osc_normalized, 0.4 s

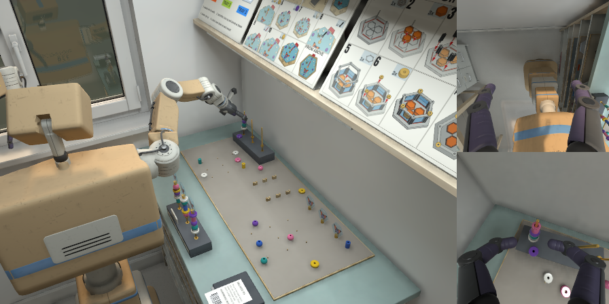R 457 -750 151, 21 -63 -75, -95 -31 0, 46, tips 0 -32 131, 0 31 131. L 397 98 320, 0 0 -100, 0 -100 0, 126, tips 0 75 146, 0 -74 147. Base. Camera -953 -87 1001, 77 -32 -56, -42 -91 -5

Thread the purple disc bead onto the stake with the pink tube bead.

[0.002, -0.008, -0.327, -0.160, -0.055, -0.009, 0.24, 0.000, 0.002, -0.007, 0.000, 0.000, 0.000, 0.002, -0.005, 0.000, 0.000, 0.000, 0.000, -1.00, 0.000, 0.000, 0.000, 0.000, 0.000, 0.000, 0.000, 0.000, 0.000]
